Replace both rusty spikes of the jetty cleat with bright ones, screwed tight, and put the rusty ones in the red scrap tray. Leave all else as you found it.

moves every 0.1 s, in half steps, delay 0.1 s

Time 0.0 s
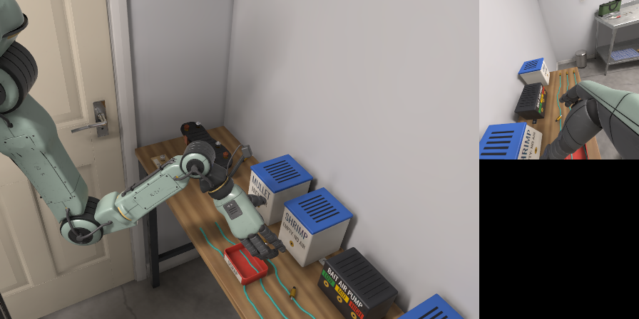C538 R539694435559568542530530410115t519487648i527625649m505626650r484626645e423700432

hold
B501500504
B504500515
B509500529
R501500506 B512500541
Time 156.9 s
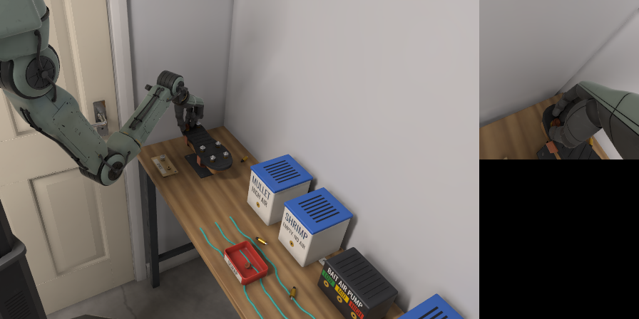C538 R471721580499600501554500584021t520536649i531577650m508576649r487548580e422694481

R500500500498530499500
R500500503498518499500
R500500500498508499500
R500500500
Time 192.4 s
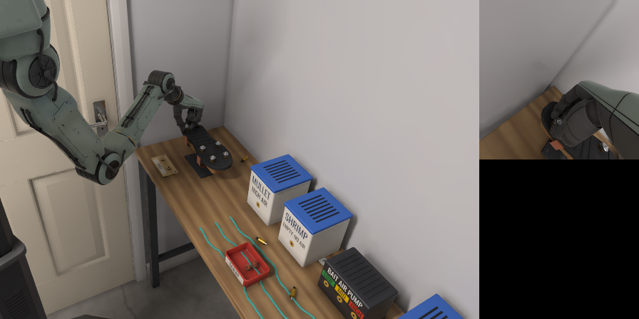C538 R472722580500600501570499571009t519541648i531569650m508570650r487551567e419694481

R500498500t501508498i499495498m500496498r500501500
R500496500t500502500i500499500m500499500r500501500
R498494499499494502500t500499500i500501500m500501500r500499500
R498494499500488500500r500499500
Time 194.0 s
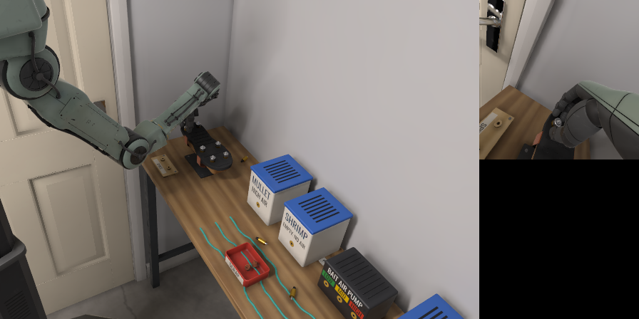C538 R472722580501600500448500585022t519536649i531577650m508577650r487548578e438684490

R500500500499428502500
R502500501499432502500
R502498501500440500500t500499500
R500498500500456500500
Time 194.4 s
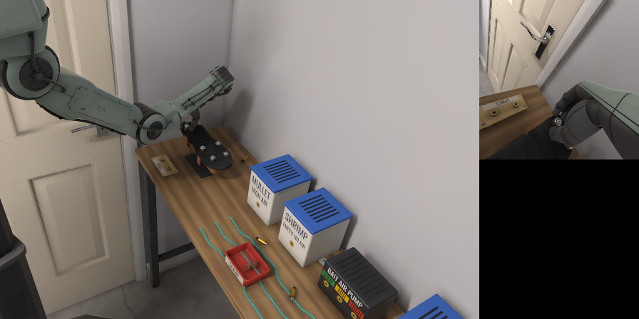C538 R472722580500600500411500546022t519536649i531577650m508577650r487548579e448671502

R498498499500470500500m501500500
R500498500498482499500
R500500500498492499500
R500500500500498500500
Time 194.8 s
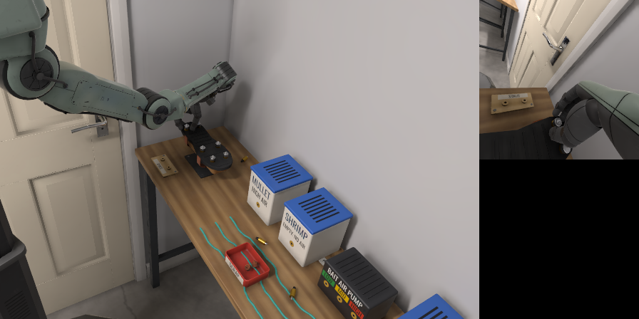C538 R472722580500600500404500526022t519535649i531577650m508577650r487548579e451662509

hold
R500500500
hold
Rt500504500i500496500m500497500
Rt500506500i500494500m500495500
Rt500506500i500494500
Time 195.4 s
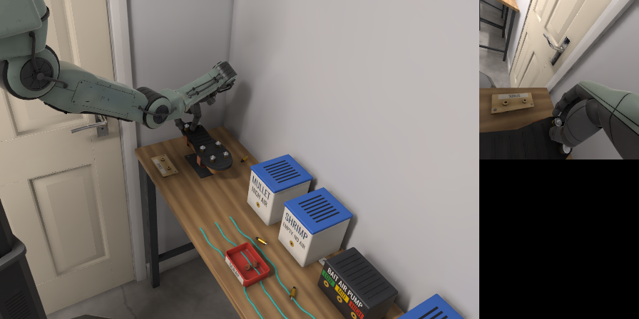C538 R472722580500600500403500526019t519537649i531575650m509576650r487548579e451662509

Rt500506500i500494500m500495500
R500500500500502500500t500501500i500494500m500495500
Rt500502499i500498499m500499500
Rt501508497i499497498m499498498
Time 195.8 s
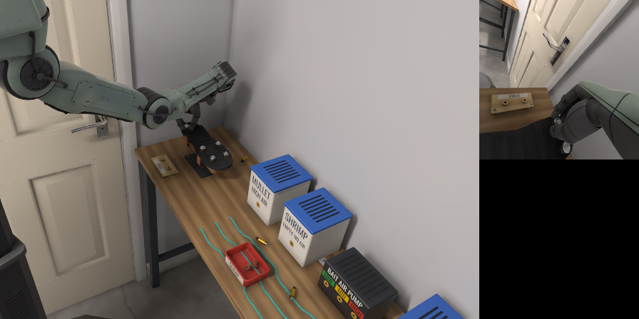C538 R472722580500600500404500527012t519539650i531569651m509571651r487548579e451662509

R501500498500502500500t502514496i499496498m499496498r500501497
R501500498500510500500t502517495i498493498m499494497r500500496
R500500500500524500500
R498500499500540500500i498492497r500500497
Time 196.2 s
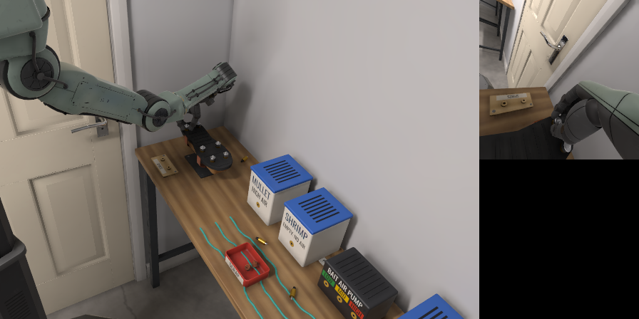C538 R472722580500600500405500533009t519542649i531570650m508571650r487548576e451663508

R498500499500554500500r500500497
R500500500500566500500r500500497
R500500500500572500500r500501497
R498500499501574498500t502514496r500501497
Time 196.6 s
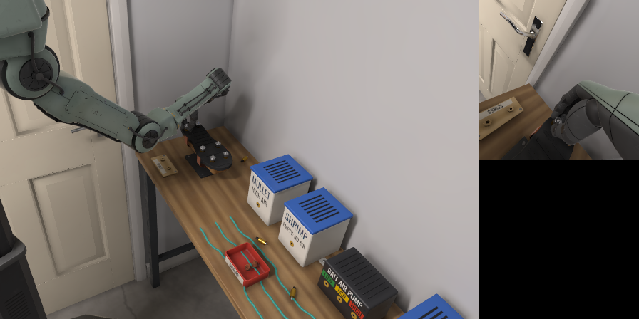C538 R472722580500600499424500565009t519542649i531569650m508571649r487548573e445676498

R498500499501574498500
R500500500500574500500r500501497
R500500500500574500500
R500500500500572500500
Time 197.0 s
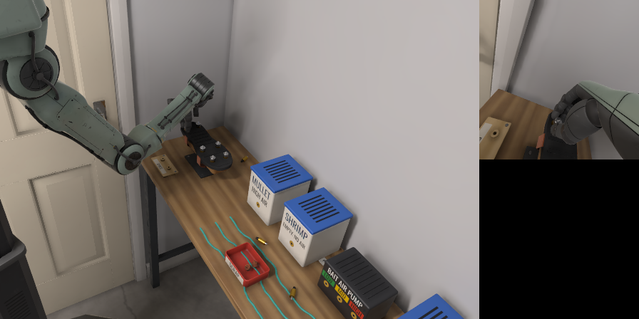C538 R472722580500600499479500598009t519542649i531570650m508571649r487550569e435687487

R500500500501570498500r499502499
R500500500501570498500
R500500500500568500500
R500500500500568500500
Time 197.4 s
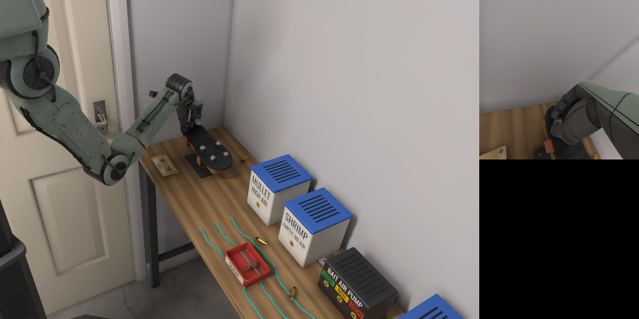C538 R472722580500600500533500594009t519542649i531570650m508571649r486552568e425693481

R500500500500560500500
R500498500498548499500
R500498500498530499500
hold
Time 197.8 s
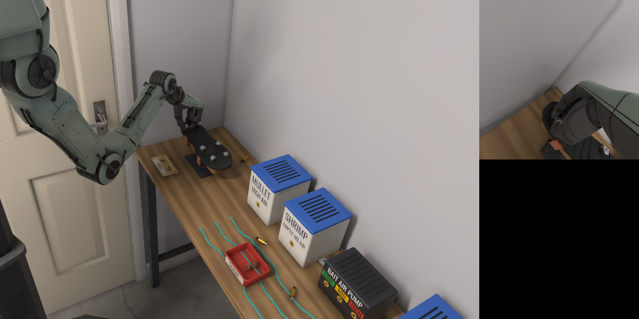C538 R471722580500600500568500573009t519542649i531570650m508571649r486552568e420694481

hold
Rt501513496
Rt501506498i499496499m500497499
R501496498t500499500i500501500m500501500
R501494498500494500500
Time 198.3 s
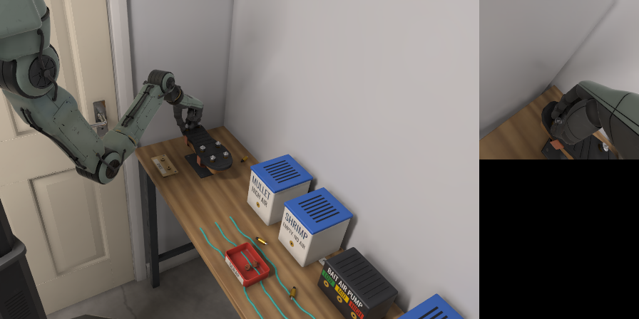C538 R471722580500600500570500571010t519542649i531570650m508571650r486552568e419694482

R501494498500486500500
R501494498500476500500t500499500i500501500m500501500
R501496498500466500500t500499500m500502500
R500500500500450500500t500494500i500505500m500505500r500499501
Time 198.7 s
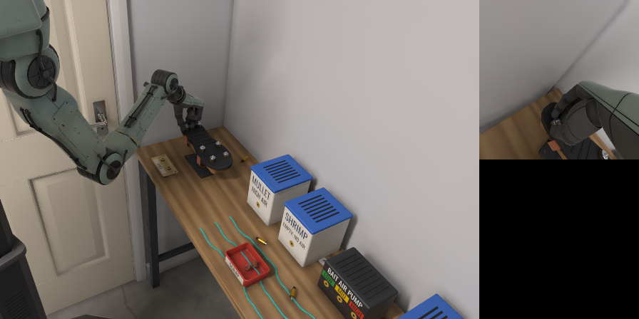C538 R472721580500600500559500581014t519540649i531572650m508573650r486552568e421694481

R501504498500438500500t500495500i499506499r500498505
R501504498502434501500i500504499r500499506
R500504500500432503500t501499500i500501500m501500500r501499506
R500504500499430502500r501499506
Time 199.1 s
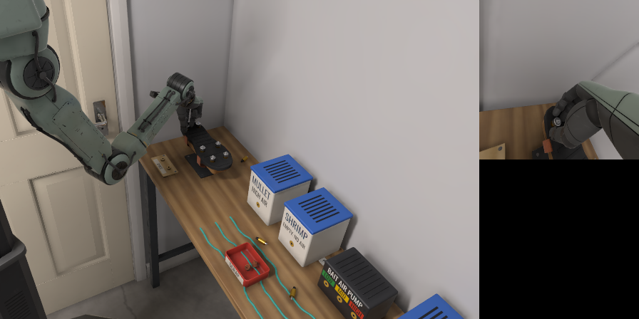C538 R472722580501600500516500599023t519535649i531577650m508577650r486550573e426693481

R502504501499428502500r500499505
R502502501500426503500r500499504
R501500498500426503500
R501500498500426500500
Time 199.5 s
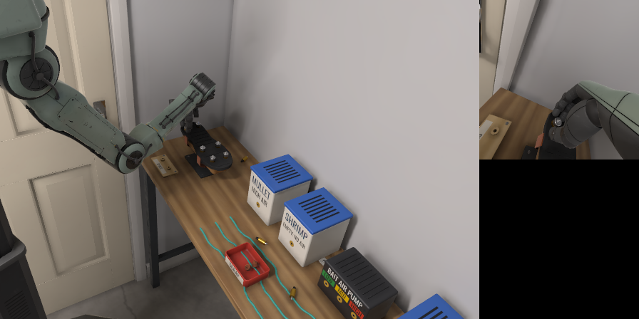C538 R472722580500600500461500592023t520535649i531577650m509577650r486549579e436687487

R500500500500426500500r500500501
R502500501499426502500t499499500
R502500501499430502500
R500500500499440502500
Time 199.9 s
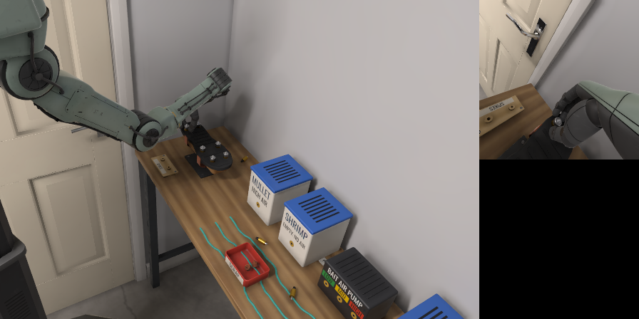C538 R472722580500600501421500562021t520536649i531577650m509577650r487549580e446675499

R497498500497454500500
R497498500498470499500
R500498500500484500500
R500500500500494500500
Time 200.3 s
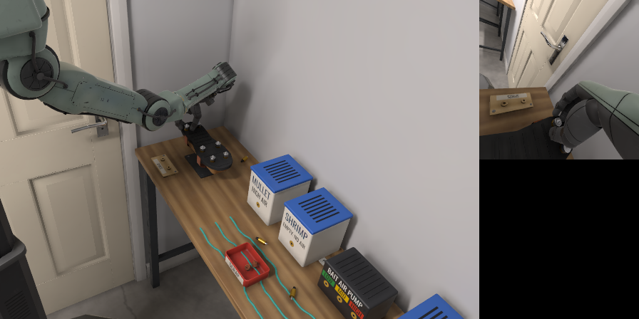C538 R472722580500600500404500528022t520535649i531577650m509577650r487549580e451663508

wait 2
R500500500500500500500
hold
Rt500503500i500496500m499497500
Rt500505500i500494500m499495500
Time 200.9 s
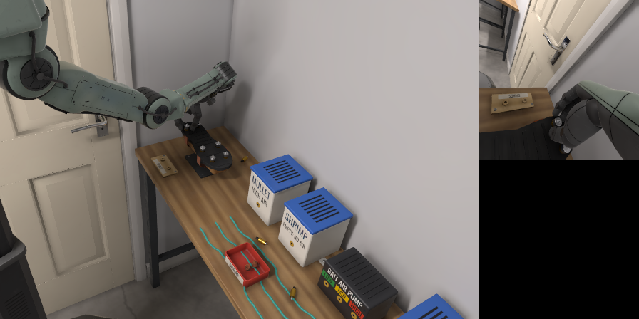C538 R472722580500600500404500526022t520535649i531577650m509577650r487549580e451662509

Rt500505500i500494500m500495500
Rt500505500i500494500m500495500
R500500497500502500500t500505500i500494500m500495500
Rt500503499i499498499m500499499
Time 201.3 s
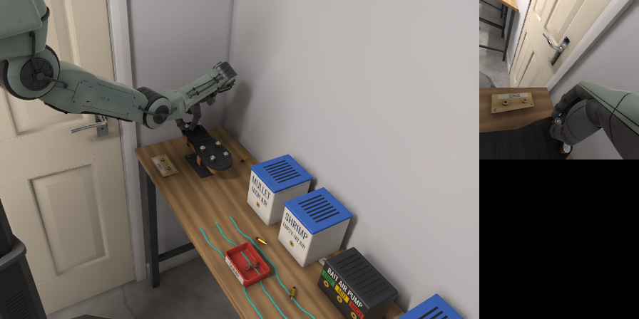C538 R472722580500600500404500526013t520540649i531571651m508572650r487549580e451662509

R501500498t501508497i499497498m500497498r500500497
R500500500500504500500t502513495i498495497m500495497r500500496
R500498500500512500500t502514495m500494497
R500498500500524500500t502513496i499493498m499493497r500500497
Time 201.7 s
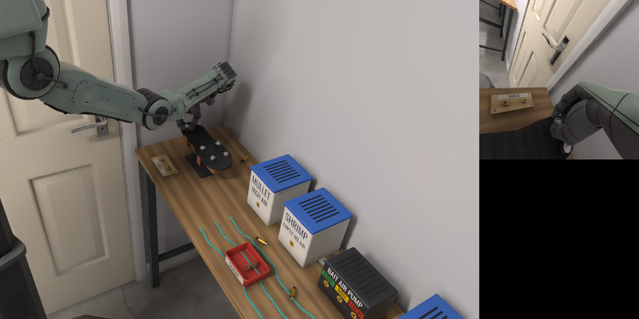C538 R472722580500600500404500529010t519541648i531570650m508571650r487549577e451663508

R498498499500540500500r500500497
R498498499500556500500r500500497
R500498500500564500500r500500497
R498498499500570500500r500501497
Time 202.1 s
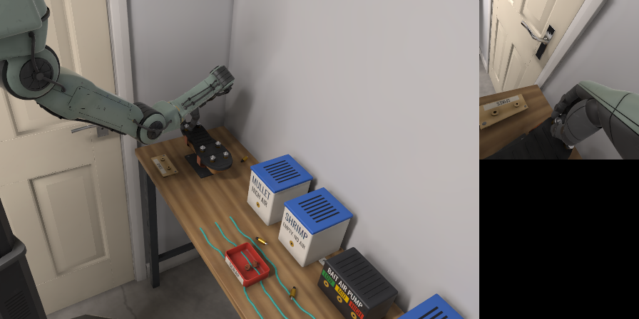C538 R472722580500600500417500556009t519542648i531569650m507571649r487549574e447672501

R498498499501574498500
R498498499501574498500r500501497
R498498499500574500500
R498498499500574500500r500501497
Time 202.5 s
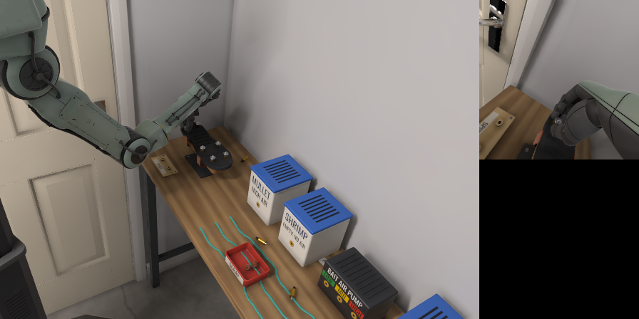C538 R472722580500600500459500591009t519542648i531569650m507570649r487550570e437685489

R498498499501574498500
R498498499501570498500
R500498500500568500500
R500500500500568500500
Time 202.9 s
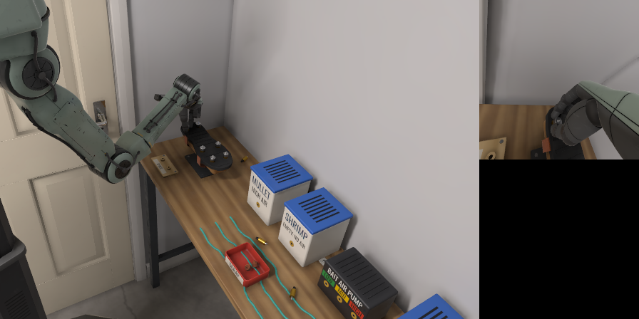C538 R472722580500600500514500599009t519542648i531569650m507571649r486551568e427693481

R500498500498566499500
R500498500498556499500
R500498500498544499500
R501498498500526500500
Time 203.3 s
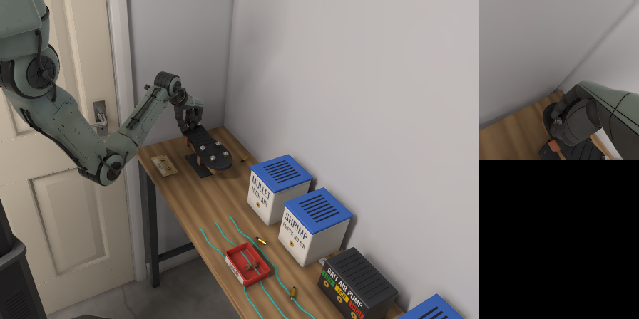C538 R471722580500600500559500580009t519542648i531569650m507570649r487551567e421694481

hold
hold
R501496498498500499500t501511497m500495498r500501500
Rt500504499i499497499m500498499
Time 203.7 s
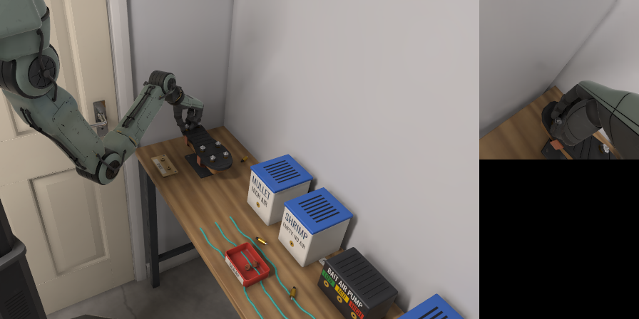C538 R471722580499600500568500573009t520542648i531569650m507570649r487551567e420694481

R501494498500494500500t500499500i500501500m500501500r500499500
R501492498500486500500r500499500
R501492498500476500500t500499500i500501500m500501500
R498496499500464500500m500501500
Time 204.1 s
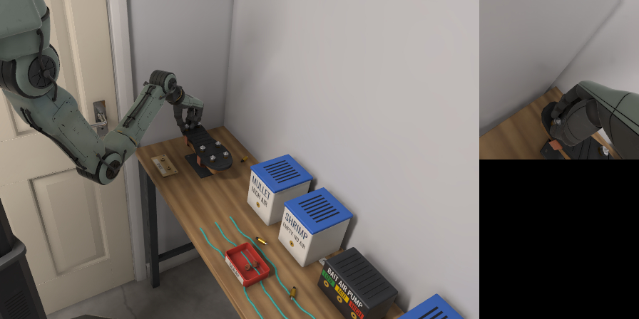C538 R472722580500600500565500576012t520540648i532571650m507571649r487551567e420694481

R500502500500450500500t500498500i500501500m500503500
R501504498499438502500t500496500i500504499m500505500
R501504498500430503500m500504500
R501504498502430501500t500498500m500501500r500500501
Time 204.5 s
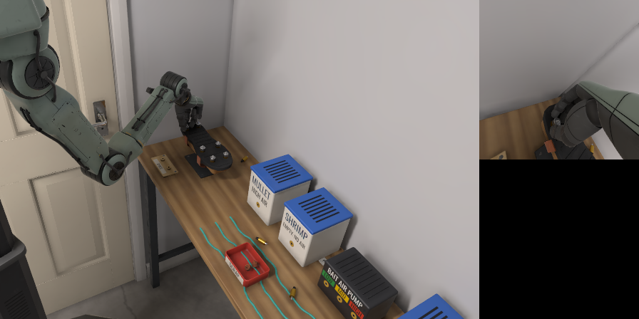C538 R472721580501600499533500594016t519538648i532573650m507574649r487551567e424693481

R503502500502430501500i499502500m501500500r500499506
R500504500499428502500r500497507
R500502500499426502500t500499500m500501500r500498508
R502502501499426502500r500499506
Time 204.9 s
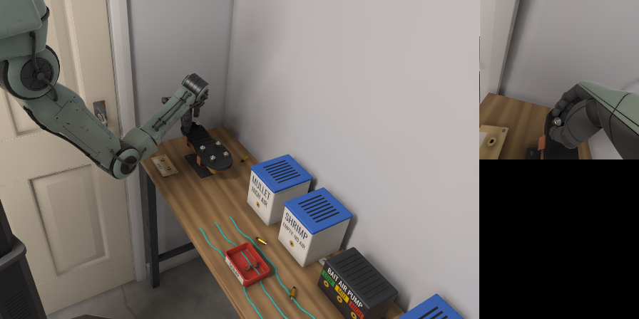C538 R472722580501600500479500598021t519536648i531577650m508576649r487549572e433689485

R502500501499428502500m500501500r500500505
R500498500499428502500
R500500500499428502500
R502500501500432500500
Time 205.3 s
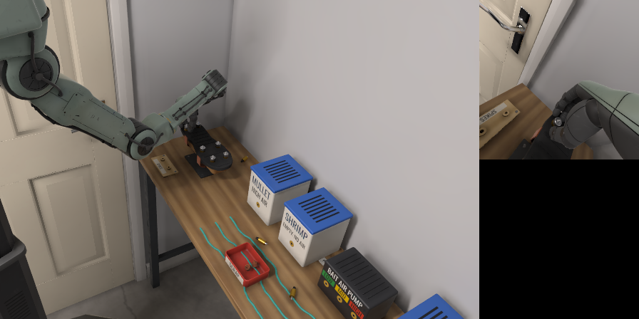C538 R472722580501600500434500576021t520536648i531577650m508577649r487548579e444678496

R500500500500444500500
R500498500499460502500
R500498500499474502500
R500498500500486500500
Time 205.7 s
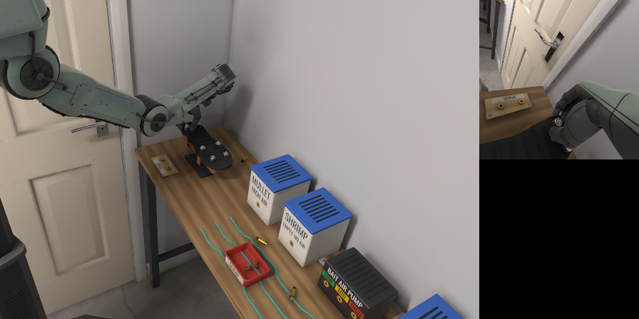C538 R472722580500600500406500534022t520536648i531577650m508577649r487548579e450665506

hold
R500500500
R500500500500500500500
hold
hold
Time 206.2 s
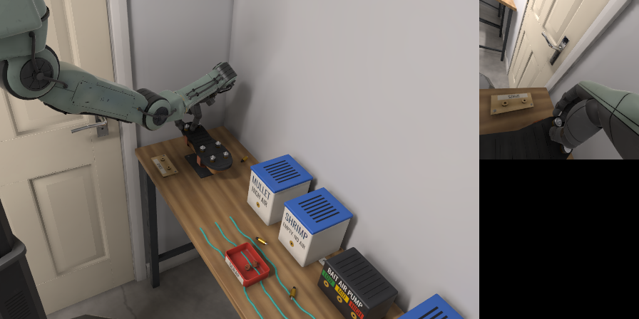C538 R472722580500600500404500528022t520536648i531577650m508577649r487548579e451663508

Rt500503500i500497500m500497500
Rt500504500i500496500m500496500
Ri500496500
Rt500503500i500496500m500496500
Rt500503500i500496500m500496500
R500500500500502500500t500503500i500496500m500499500
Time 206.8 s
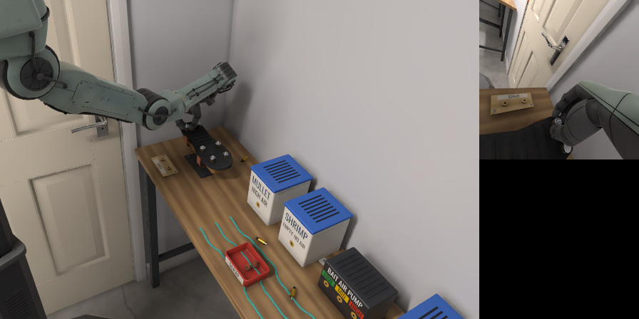C538 R472722580500600500404500528014t520539648i531572650m508573650r487548579e451662508

Rt500499500i500495500m500501500
R500500500500504500500t500503499i500499499m500498499
R500500500500514500500t501508497i499497498m500495498r500501497
R500500500500528500500t501508498i499498499r500500496
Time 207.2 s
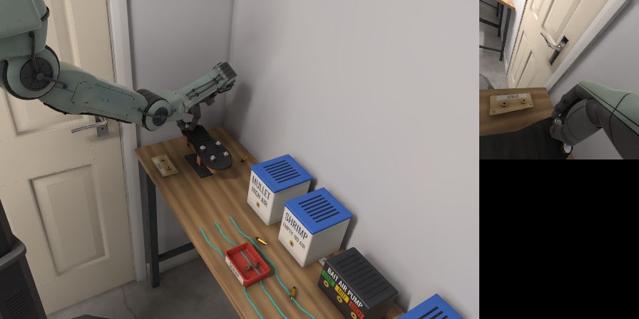C538 R472722580500600500405500530013t520539649i531569650m508573650r487548579e451663508

R500500500500542500500t500506498m500497499
R501500498500556500500t500507498i499497499r500500497
R498500499500566500500t500509497i499496498m499496498r500500497
R498500499500572500500t501510497i499495498m499495498r500500497
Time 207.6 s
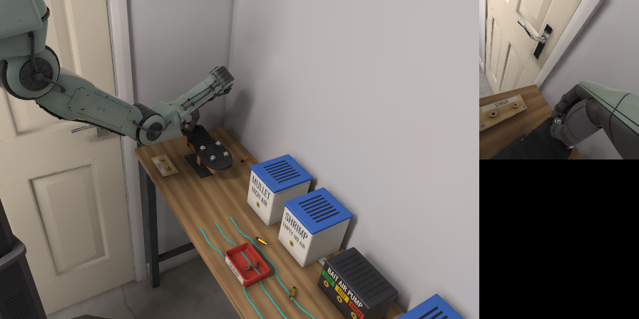C538 R472722580500600500419500558011t520541648i531570650m508572650r487548575e447673500

R500500500501574498500t501511497i499494498m500494498r500501497
R500500500501574498500t501512497m500494498r500501497
R498500499500572500500r500501497
R500500500500572500500r500501497
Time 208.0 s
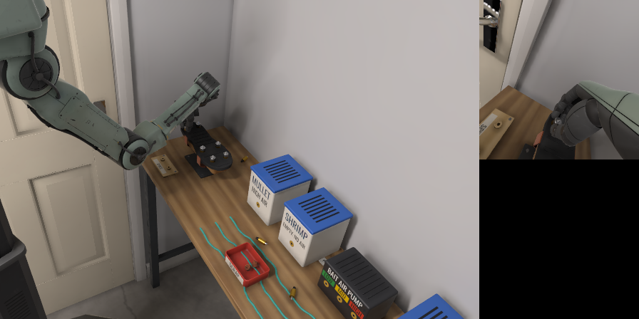C538 R472722580500600500456500590010t520542648i531570650m508571649r487549572e437686488

R500500500500572500500
R498500499500572500500
R500500500500570500500r500502499
R500500500498568499500
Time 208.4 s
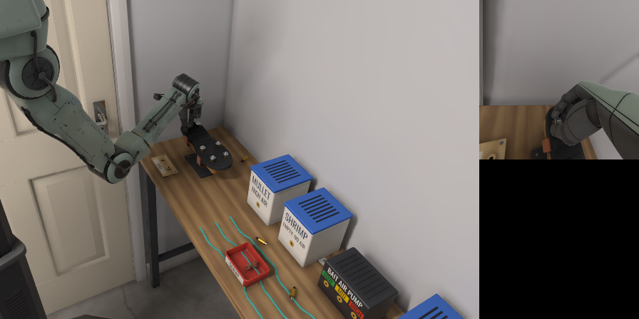C538 R472722580499600500518500598009t520542648i531570650m508571650r486550568e427693481

R500500500500564497500
R500500500501552498500
R500500500500538500500
R501500498500520500500
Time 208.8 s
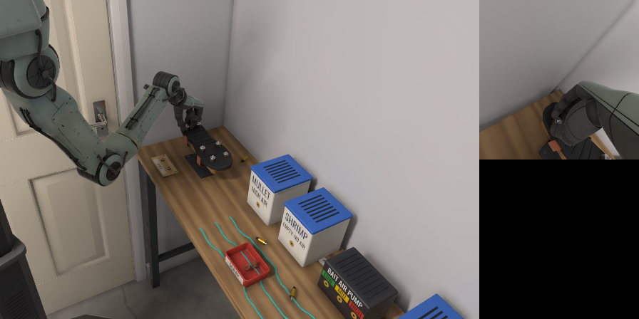C538 R471722580500600501561500579009t520542648i531570650m508571650r486552568e420694481

Rt501509497i499495498m500495498
Rt500507498i499496499m500496498
Rt500508497i499495498m500495498
Rt500506498i499496499m500496499
R501498498t500502500i500499500m500499500
R501496498t500500501i500501500m500501500
